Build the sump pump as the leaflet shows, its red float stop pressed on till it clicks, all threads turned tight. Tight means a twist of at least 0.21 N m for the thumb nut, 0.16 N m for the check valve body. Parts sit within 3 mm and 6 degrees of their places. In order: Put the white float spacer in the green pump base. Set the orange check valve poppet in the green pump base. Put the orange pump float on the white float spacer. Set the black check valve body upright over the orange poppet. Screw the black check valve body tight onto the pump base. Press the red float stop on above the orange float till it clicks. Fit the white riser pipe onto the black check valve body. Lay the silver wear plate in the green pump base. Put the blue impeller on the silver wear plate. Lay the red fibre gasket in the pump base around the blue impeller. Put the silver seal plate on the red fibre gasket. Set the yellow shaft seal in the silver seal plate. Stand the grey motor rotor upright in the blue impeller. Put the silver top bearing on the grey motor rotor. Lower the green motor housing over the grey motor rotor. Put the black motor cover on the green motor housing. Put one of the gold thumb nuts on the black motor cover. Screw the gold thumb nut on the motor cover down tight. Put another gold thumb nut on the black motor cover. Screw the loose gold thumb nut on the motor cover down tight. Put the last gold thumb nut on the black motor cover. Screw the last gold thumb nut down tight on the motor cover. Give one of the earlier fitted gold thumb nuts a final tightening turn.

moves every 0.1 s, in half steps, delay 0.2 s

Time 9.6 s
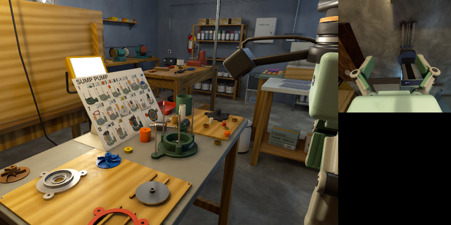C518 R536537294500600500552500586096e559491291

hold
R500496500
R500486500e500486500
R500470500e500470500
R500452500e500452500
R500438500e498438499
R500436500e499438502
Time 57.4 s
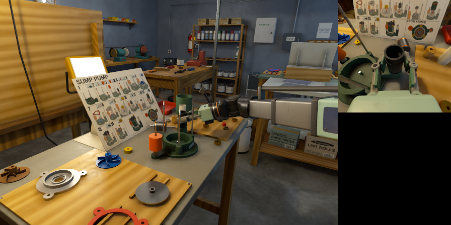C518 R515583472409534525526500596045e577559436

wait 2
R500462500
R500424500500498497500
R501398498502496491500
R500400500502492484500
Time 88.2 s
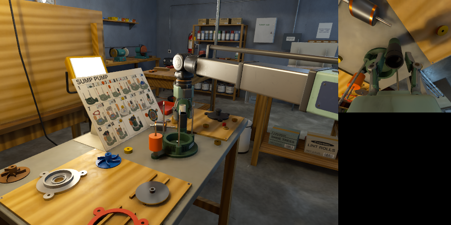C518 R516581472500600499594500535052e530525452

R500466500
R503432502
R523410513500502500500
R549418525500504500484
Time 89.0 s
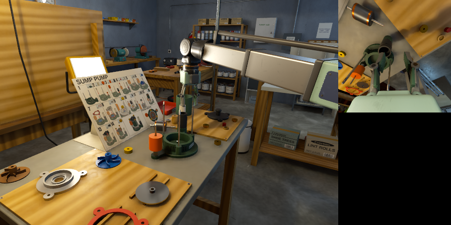C518 R524567477500600500595500532037e536513455

R610534557500506500500
R612536558502506501500
R612538558502506501500
R610540557501506498500
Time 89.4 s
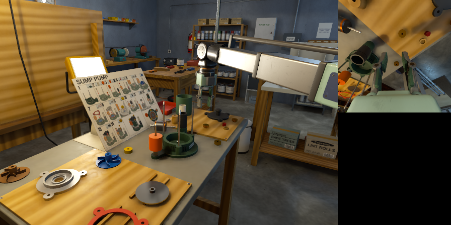C518 R543571487500600500596500529036e552516463

R604548555501506498500
R595558550501506498500
R570566536
R546562523500504500500
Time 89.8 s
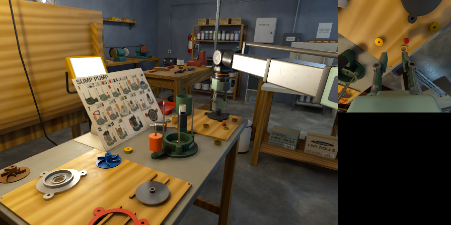C518 R564580497500600500597500525036e572525474

R523544510
R508522503
hold
hold
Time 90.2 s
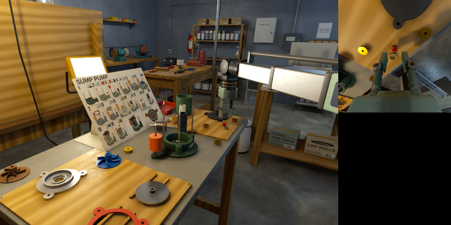C518 R569588500500600500597500523036e577531476

hold
R500522500
R499544502500498500500
R499558502
R499552502
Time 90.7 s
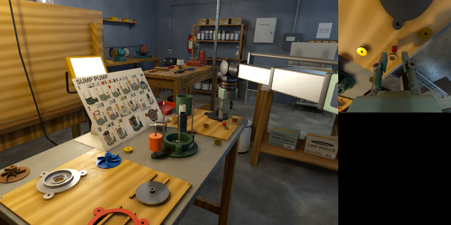C518 R569590500500600500597500523036e577535476

R500534500
hold
hold
hold
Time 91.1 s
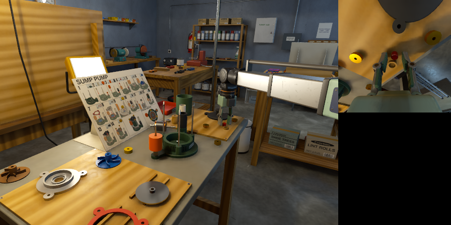C518 R569598500500600500597500524036e577540476

R500500500500500500464
hold
hold
hold
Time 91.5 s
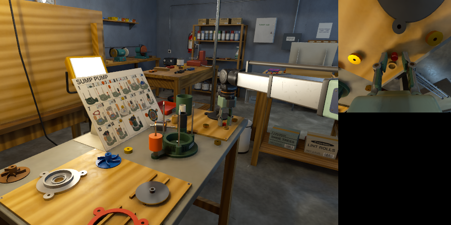C518 R569599500500600500597500524031e577541476

hold
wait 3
R500462500
R498422499
R496384495
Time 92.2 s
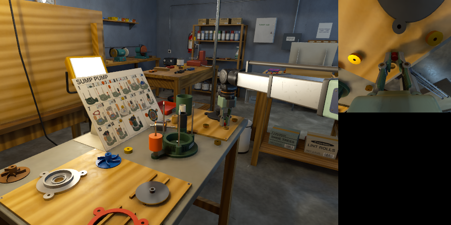C518 R569599500500600500597500524016e577540476

R490370490
R482364484500498500500
R473366476
R458374463500496500500
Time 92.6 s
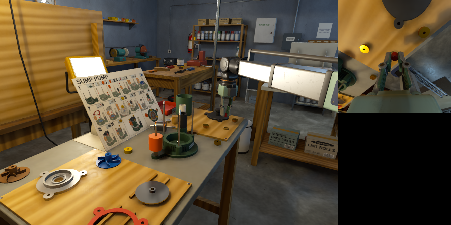C518 R568580499500600500597500524016e576521475

R443386449500494500500
R427410431498492499500
R412436417498492499500
R403464410500490500500
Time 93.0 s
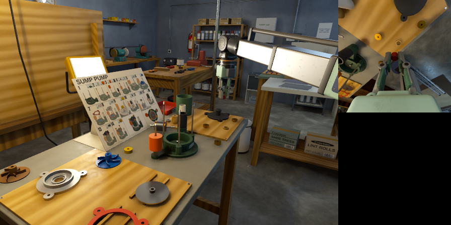C518 R562561494500600501597500526016e571507471

R398482406500490500500
R395494404499490502500
R395498404499490502500
R395498404499490502500
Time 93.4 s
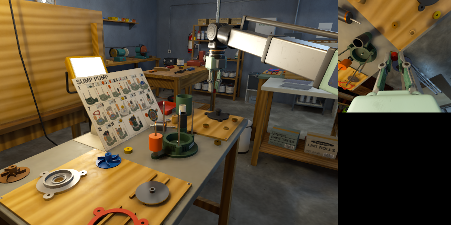C518 R547552480501600501595499532016e557500457

R396498402500490500500
R395498404500490500500
R395498404500488500500
R395496404499488502500
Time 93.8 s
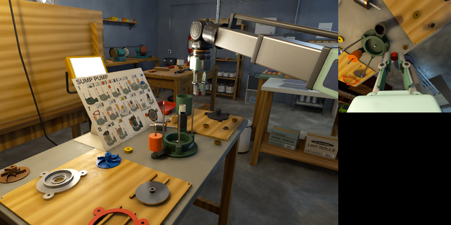C518 R526552461501600501593499538016e538500439

R396498402499490502500
R396502402499490502500
R396512405500490500500
R401534412500490500500
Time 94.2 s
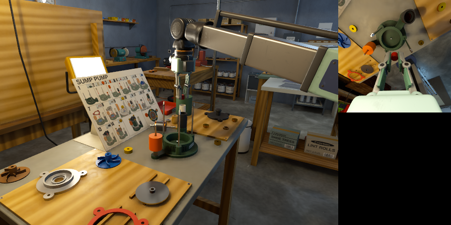C518 R511551447500600501590499543016e527499428

R414556421500492500500
R438572443499494502500
R464572465
R485550486499498502500
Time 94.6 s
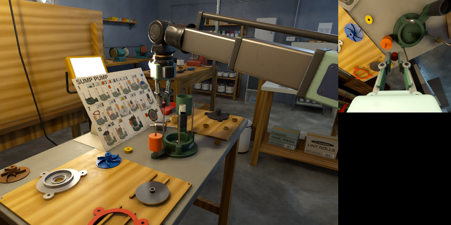C518 R494556431501600501588499548016e512503415

R495526496
R498508499
hold
hold
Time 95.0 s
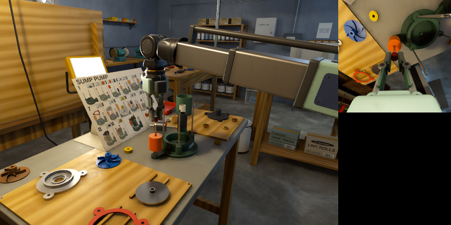C518 R489565427500600500587500550016e508512411

hold
R500502500
R500508500
R500512500
R500514500
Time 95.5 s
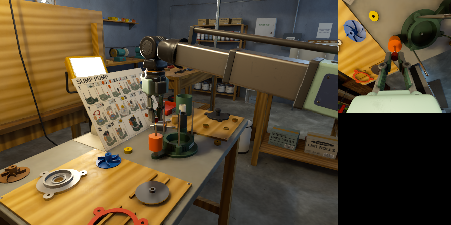C518 R489566427500600500587500550016e508512411

R500514500
R500514500
R500514500
R500514500
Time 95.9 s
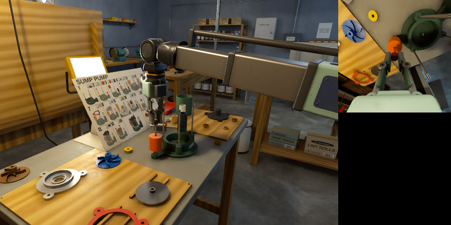C518 R489569427500600500587500550016e508514411

R500514500
R500514500
R500510500
hold
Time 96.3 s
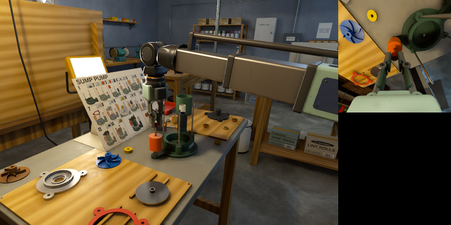C518 R489571427500600500587500550016e508516411

R500500500
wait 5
R500504500
R500508500
R500512500
R500514500
R500516500500500500500
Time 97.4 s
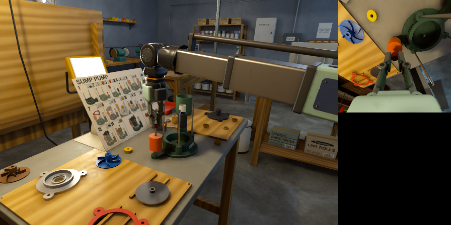C518 R489571427500600500587500550016e508517411

R500518500
R500518500
R500518500
hold
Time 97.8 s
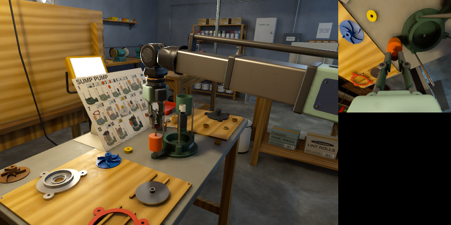C518 R489571427500600501587500550016e509517411

hold
R500508500
R500498500
R500496500
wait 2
R500496500500500500511
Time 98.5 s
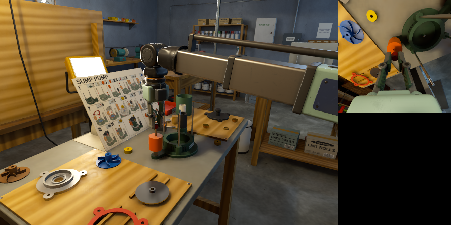C518 R489571427500600500587500550016e509517411

hold
hold
hold
hold
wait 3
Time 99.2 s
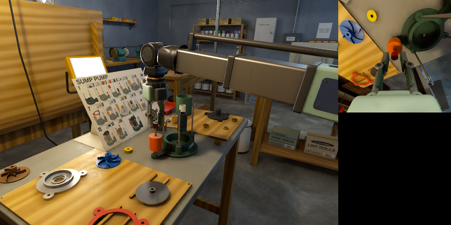C518 R489571427500600500587500550028e509516411

R502462501
R504426508
R512402534500498500500
R521406561500494500524
R529428593500492500500
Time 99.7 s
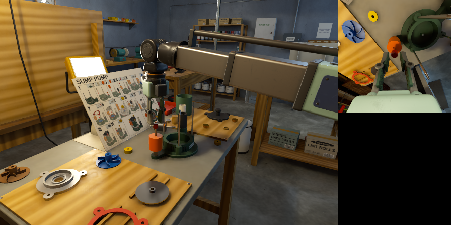C518 R489563428500600501587500550028e509508412

R536454614500490500500
R541478624500490500500
R543492628500490500500
R543498631501490498500
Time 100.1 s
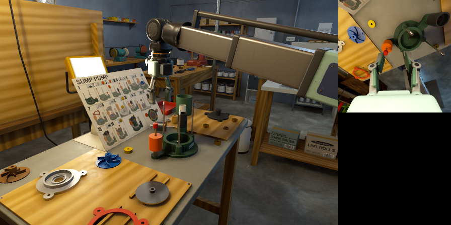C518 R494552441500600501585500553052e512500423

R543502631501490498500
R543502631501490498500
R543502631500490500500
R543502628500490500500
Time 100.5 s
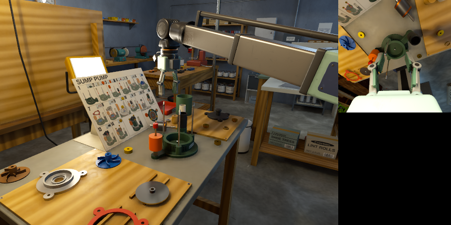C518 R501551463500600500581500558052e517499444

R543502628500490500500
R543506628500490500500
R541512630500490500500
R541530624502490501500
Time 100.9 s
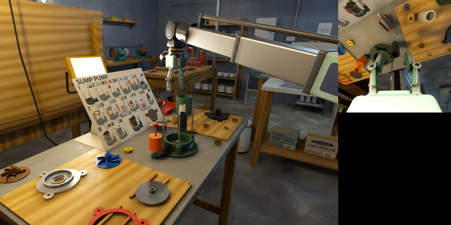C518 R508552485500600500578500563052e522499465

R537550616503492500500
R533576596501492498500
R524594574
R515596547
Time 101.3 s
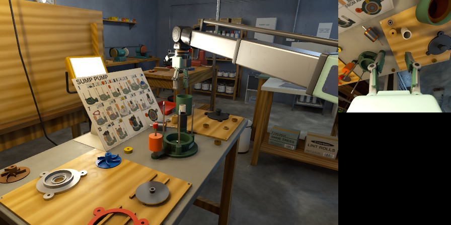C518 R515556506499600500574500567051e528503485

R507582523
R502552507
R502524501
hold
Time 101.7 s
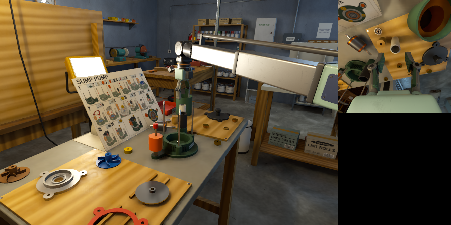C518 R518573516500600500572500569052e530518495

R500502500
hold
hold
R500526500
R500550500
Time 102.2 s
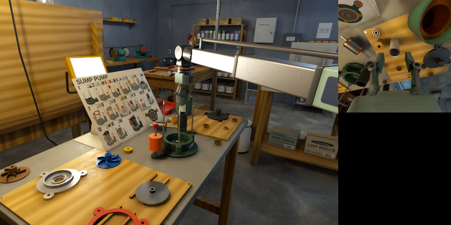C518 R518574517500600500572500569052e530519495

R500564500500498500500
R500556500
R500536500
R500518500
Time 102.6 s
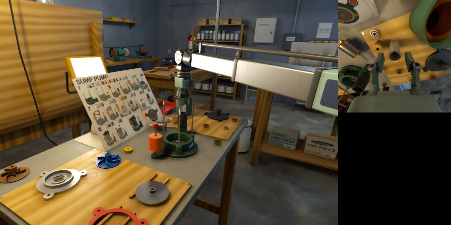C518 R518582517500600500572500569052e530527495

hold
hold
R500500500500500500465
hold
hold
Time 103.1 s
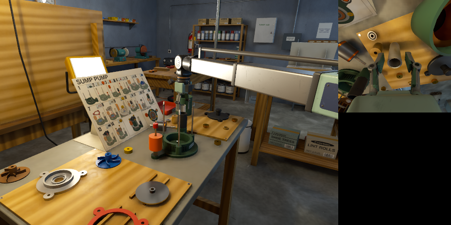C518 R518585517500600500572500570052e530529495

hold
hold
hold
hold
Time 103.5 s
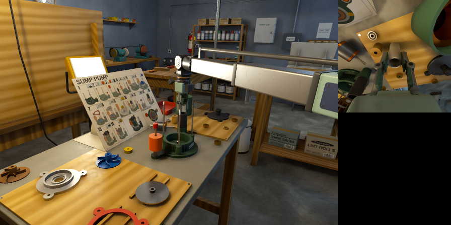C518 R518585517500600500572500570031e530529494

hold
R500464497
R500428490
R499398469
R497396445
R494406420
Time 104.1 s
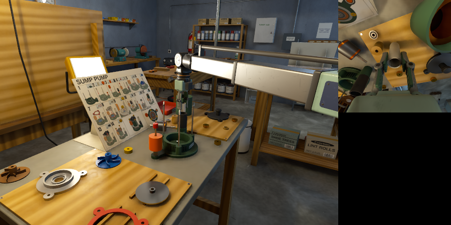C518 R518578516500600500572500570031e530521493

R494420400
R492436386
R493448378499498502500
R492456376
